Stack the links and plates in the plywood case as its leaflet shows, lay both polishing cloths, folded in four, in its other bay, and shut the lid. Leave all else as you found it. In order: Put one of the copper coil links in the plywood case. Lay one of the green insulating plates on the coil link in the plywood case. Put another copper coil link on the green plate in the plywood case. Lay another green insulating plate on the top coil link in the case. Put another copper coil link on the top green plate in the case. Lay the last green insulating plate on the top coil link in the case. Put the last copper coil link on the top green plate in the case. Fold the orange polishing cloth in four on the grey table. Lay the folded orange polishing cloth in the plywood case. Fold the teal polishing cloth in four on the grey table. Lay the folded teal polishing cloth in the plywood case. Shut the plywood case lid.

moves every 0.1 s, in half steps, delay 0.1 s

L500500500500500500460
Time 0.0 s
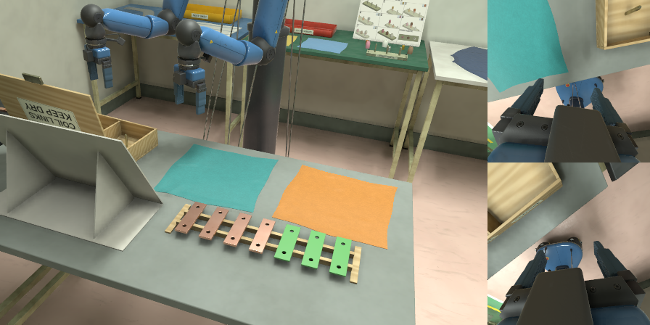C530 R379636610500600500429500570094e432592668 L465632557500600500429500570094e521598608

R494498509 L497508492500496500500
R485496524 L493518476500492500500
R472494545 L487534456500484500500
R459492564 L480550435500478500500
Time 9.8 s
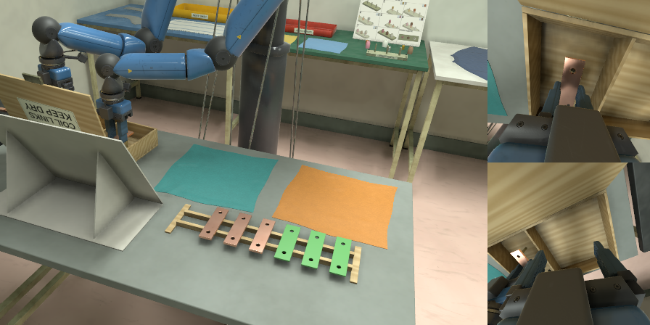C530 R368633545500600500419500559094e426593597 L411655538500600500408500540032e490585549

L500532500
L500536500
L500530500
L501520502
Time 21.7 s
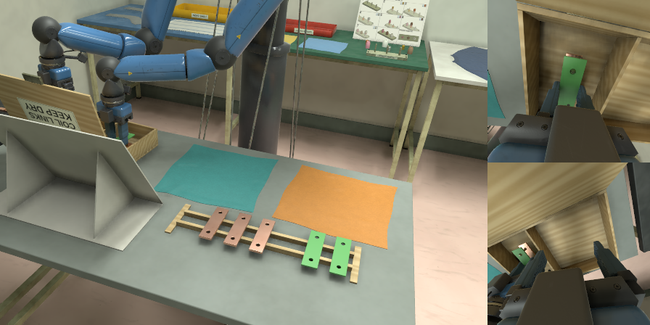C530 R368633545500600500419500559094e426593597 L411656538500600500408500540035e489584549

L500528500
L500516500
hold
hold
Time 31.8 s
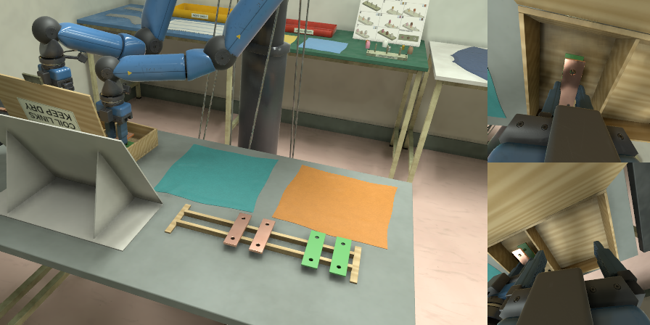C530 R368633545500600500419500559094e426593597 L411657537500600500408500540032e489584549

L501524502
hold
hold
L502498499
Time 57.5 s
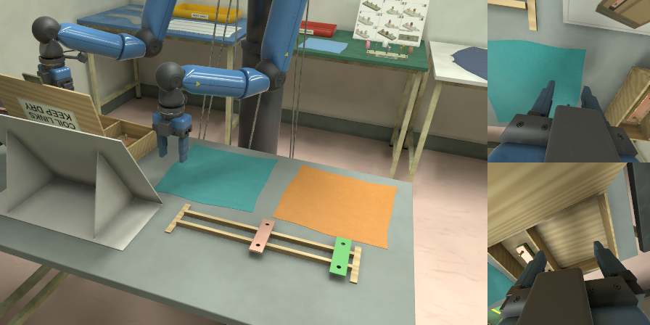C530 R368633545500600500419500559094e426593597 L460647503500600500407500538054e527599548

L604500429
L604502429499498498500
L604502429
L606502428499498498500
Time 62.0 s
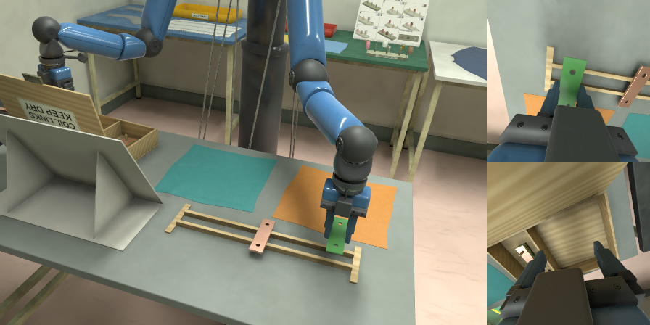C530 R368633545500600500419500559094e426593597 L562651430500600499405500531035e548587509

L432490549501502502500
L430498550
L430502550
L429502548
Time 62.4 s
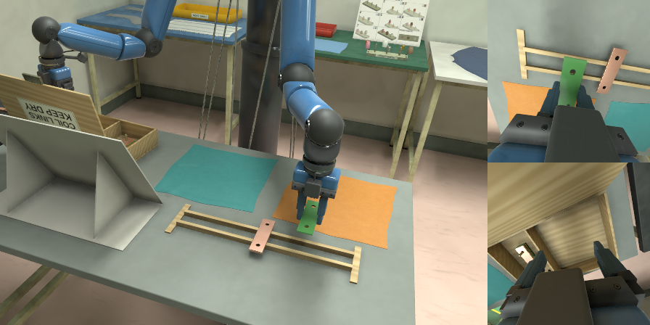C530 R368633545500600500419500559094e426593597 L545647443500600500405500533035e542593521

L429500548500502500500
L430500550
L430500550
L430500547
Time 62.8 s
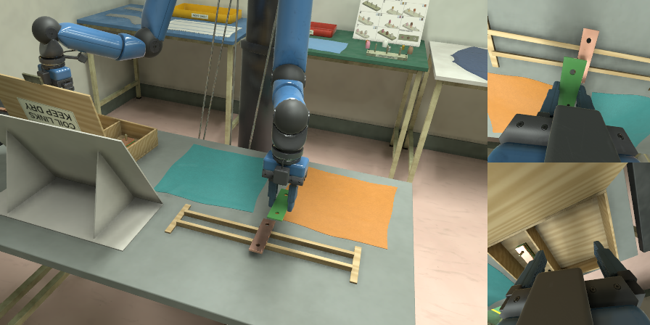C530 R368633545500600500419500559094e426593597 L530647454501600500406501533035e537597532

L432500549501502502500
L430500550
L430500550
L430500547
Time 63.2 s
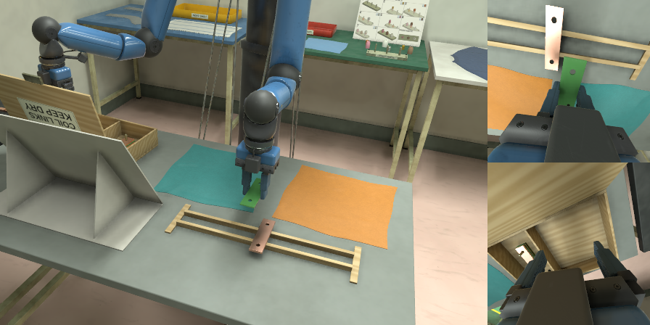C530 R368633545500600500419500559094e426593597 L514647465500600500406501534035e535599541

L430500547501502502500
L430498547
L430500550
L430500550500502500500
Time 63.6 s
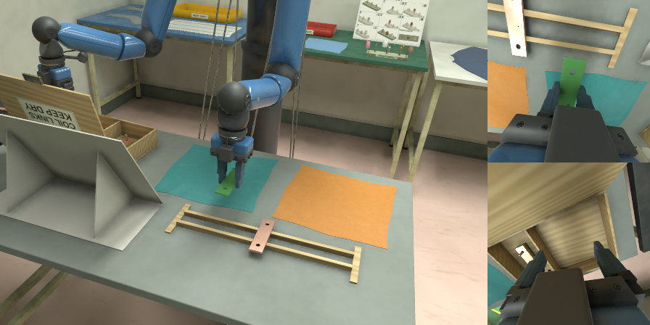C530 R368633545500600500419500559094e426593597 L499647476500600500406500535035e534599546

L432498549
L432500549
L430500547
L430500547501502502500
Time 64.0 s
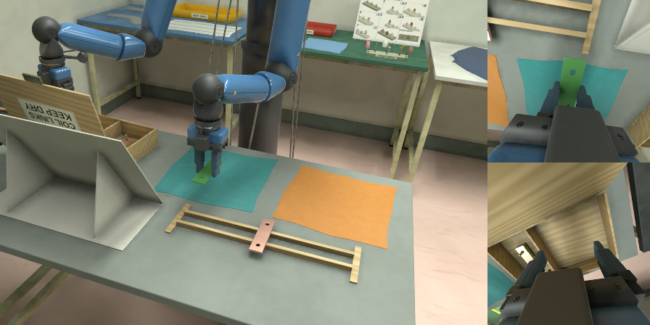C530 R368633545500600500419500559094e426593597 L483647487501600500407501536035e533600549

L430500547
L429498548
L429498548
L430500550501502502500
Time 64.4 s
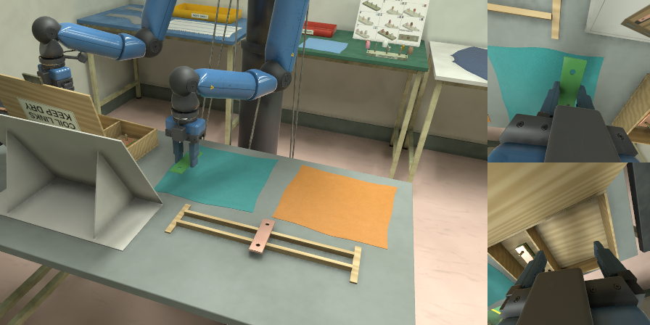C530 R368633545500600500419500559094e426593597 L468647498501600500407501537035e530599548

L432498549
L432498549500502500500
L429500548
L430500547
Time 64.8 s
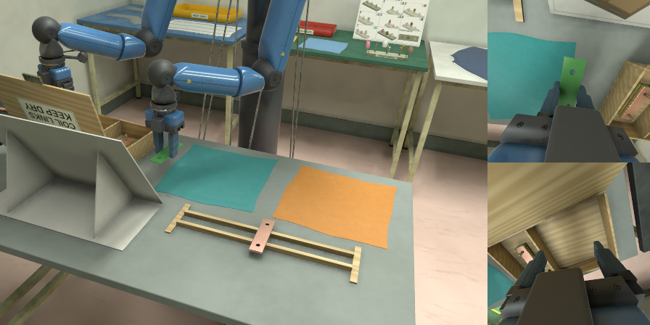C530 R368633545500600500419500559094e426593597 L452647510501600500407501538035e523598547

L432498549
L432498549501502502500
L429498548
L429498548
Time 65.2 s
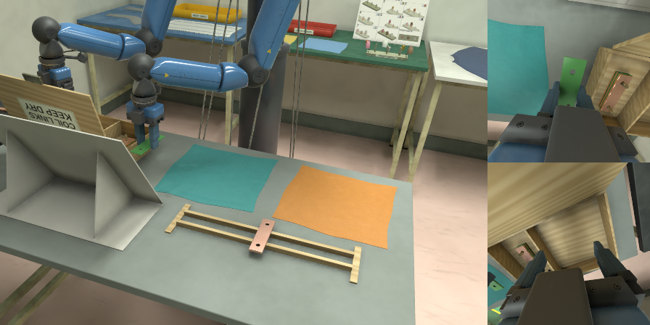C530 R368633545500600500419500559094e426593597 L437647521501600500408501539035e513596547

L430498550
L436500545
L463498528500502500500
L487498510
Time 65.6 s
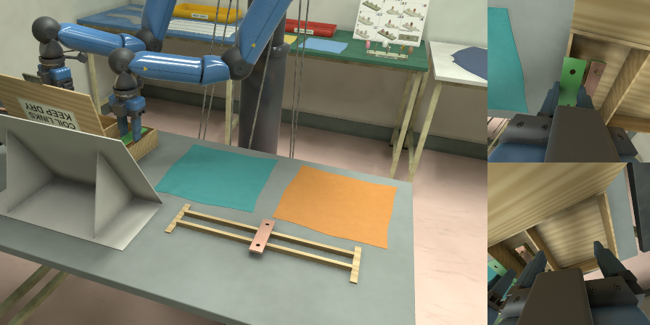C530 R368633545500600500419500559094e426593597 L422647531501600500408501539035e501591548

hold
hold
hold
hold
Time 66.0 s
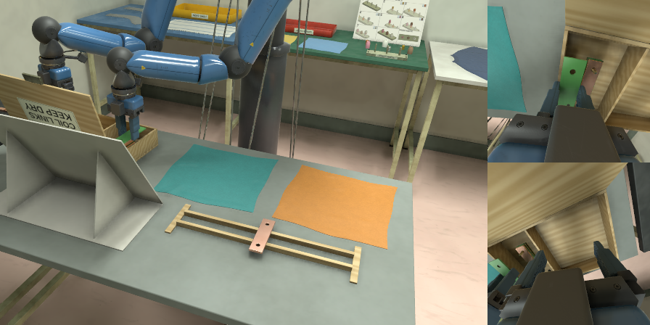C530 R368633545500600500419500559094e426593597 L422647531501600500408500539035e500591548

L482500513
L468498521
L478498517
L492500506
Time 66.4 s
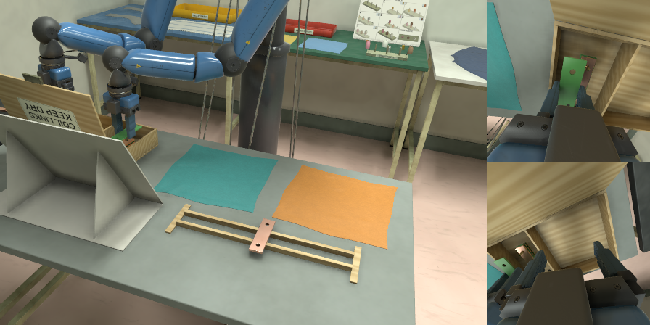C530 R368633545500600500419500559094e426593597 L418647534501600500408501539035e497589548

hold
hold
hold
hold
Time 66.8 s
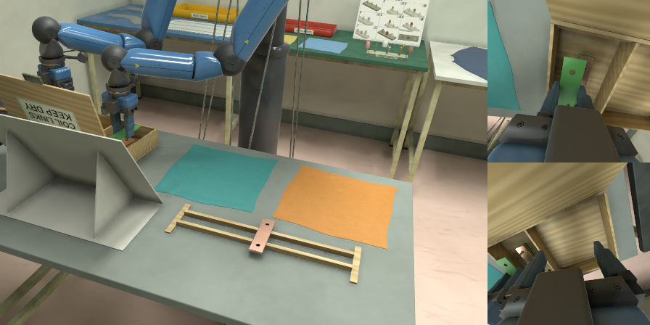C530 R368633545500600500419500559094e426593597 L417647535501600500408501539035e496589549

hold
L488508507
L476518511501500502500
L472520513
L474518512
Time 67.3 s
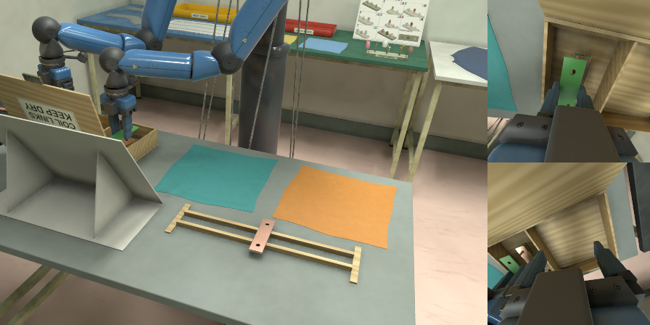C530 R368633545500600500419500559094e426593597 L415649536500600500408500539035e493587549

L485516506498502501500
L494512502
L501512502
L503514500
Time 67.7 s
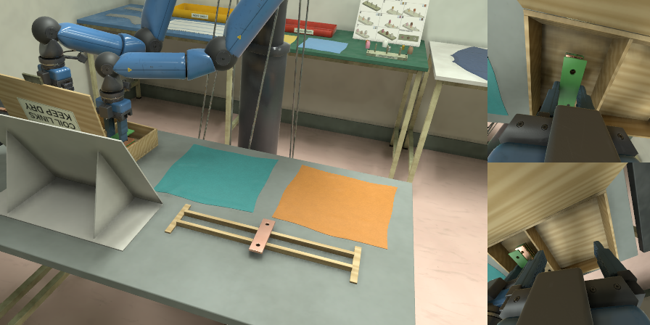C530 R368633545500600500419500559094e426593597 L411653537500600500408500540035e490585549

L502518499
L502518499
L500516500500500500500
L500514500
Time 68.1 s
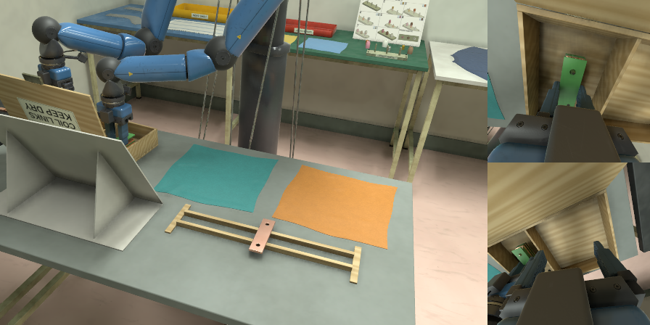C530 R368633545500600500419500559094e426593597 L411657537499600500408500540035e489585549

L500508500
hold
hold
hold
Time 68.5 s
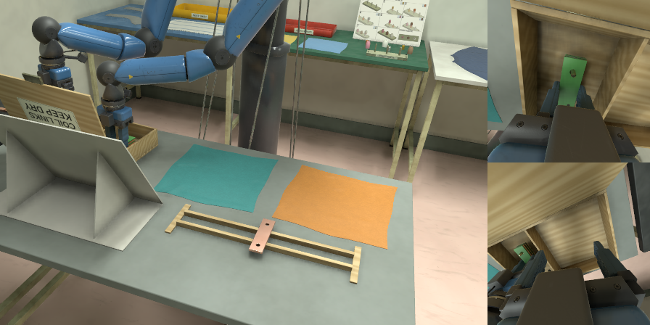C530 R368633545500600500419500559094e426593597 L411659537499600500408499540035e489585549

hold
L502500499500500500511
hold
hold
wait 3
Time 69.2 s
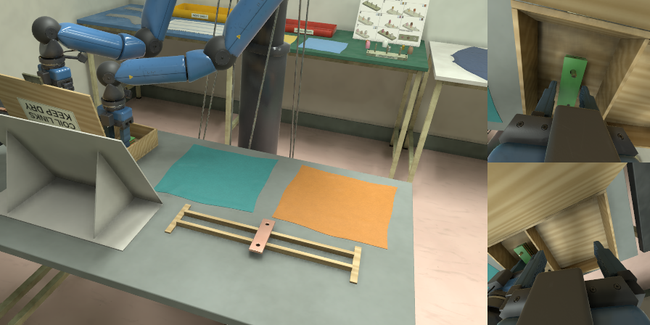C530 R368633545500600500419500559094e426593597 L411659537500600500408500540046e489585549

L500486500500500500508
L501464502
L516450488
L544446465
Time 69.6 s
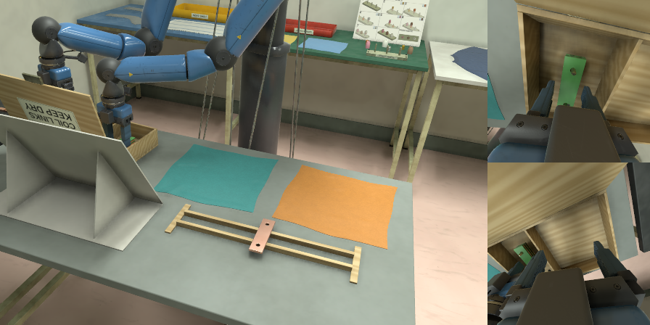C530 R368633545500600500419500559094e426593597 L411657537499600500408499540054e490585549

L571460444500498500500
L587482430500496500500
L595496424
L598500421500498497500
